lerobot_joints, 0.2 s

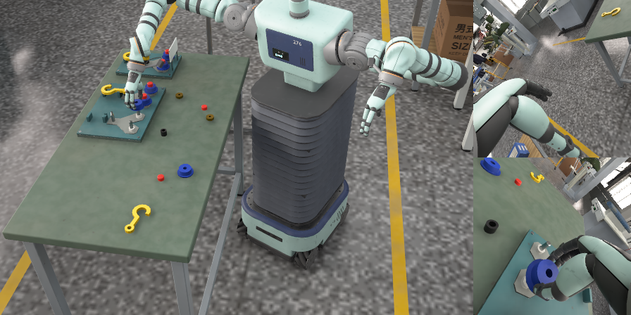R joints 34 101 -36 110 95 -43 30, 494 -415 883, 0 0 -100, 98 21 0, 34, tips 13 15 105, 18 62 105, 3 61 105. L joints -10 89 56 119 125 -107 61, 392 427 1088, 0 0 -100, -100 0 0, 81, tips 13 10 103, 18 -89 104, 3 -89 105. Torso joints 186. Base. Camera 1575 824 2022, -60 -44 -66, -58 82 -2
{"right_j1.pos": 34.0, "right_j2.pos": 100.9, "right_j3.pos": -36.4, "right_j4.pos": 110.3, "right_j5.pos": 94.7, "right_j6.pos": -42.5, "right_j7.pos": 30.1, "right_grip.pos": 43, "right_thumb_x.pos": 12.9, "right_thumb_y.pos": 14.7, "right_thumb_z.pos": 104.6, "right_index_x.pos": 18.0, "right_index_y.pos": 62.2, "right_index_z.pos": 105.3, "right_middle_x.pos": 3.2, "right_middle_y.pos": 61.0, "right_middle_z.pos": 105.3, "left_j1.pos": -9.6, "left_j2.pos": 89.1, "left_j3.pos": 56.2, "left_j4.pos": 119.3, "left_j5.pos": 124.9, "left_j6.pos": -106.8, "left_j7.pos": 60.6, "left_grip.pos": 100, "left_thumb_x.pos": 12.7, "left_thumb_y.pos": 10.3, "left_thumb_z.pos": 103.3, "left_index_x.pos": 17.8, "left_index_y.pos": -89.0, "left_index_z.pos": 104.3, "left_middle_x.pos": 3.5, "left_middle_y.pos": -89.5, "left_middle_z.pos": 105.3, "t1.pos": 185.6, "forward.pos": 0.0, "left.pos": 0.0, "turn_left.pos": 0.0}

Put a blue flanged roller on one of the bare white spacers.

{"right_j1.pos": 33.5, "right_j2.pos": 100.5, "right_j3.pos": -36.6, "right_j4.pos": 110.7, "right_j5.pos": 93.1, "right_j6.pos": -42.0, "right_j7.pos": 31.0, "right_grip.pos": 24, "right_thumb_x.pos": 13.9, "right_thumb_y.pos": 26.6, "right_thumb_z.pos": 102.7, "right_index_x.pos": 17.6, "right_index_y.pos": 53.9, "right_index_z.pos": 103.6, "right_middle_x.pos": 3.5, "right_middle_y.pos": 57.9, "right_middle_z.pos": 104.2, "left_j1.pos": -9.6, "left_j2.pos": 89.1, "left_j3.pos": 56.2, "left_j4.pos": 119.3, "left_j5.pos": 124.9, "left_j6.pos": -106.8, "left_j7.pos": 60.6, "left_grip.pos": 100, "left_thumb_x.pos": 12.7, "left_thumb_y.pos": 10.3, "left_thumb_z.pos": 103.3, "left_index_x.pos": 17.8, "left_index_y.pos": -89.0, "left_index_z.pos": 104.3, "left_middle_x.pos": 3.5, "left_middle_y.pos": -89.5, "left_middle_z.pos": 105.3, "t1.pos": 185.6, "forward.pos": -0.1, "left.pos": 0.0, "turn_left.pos": 0.0}
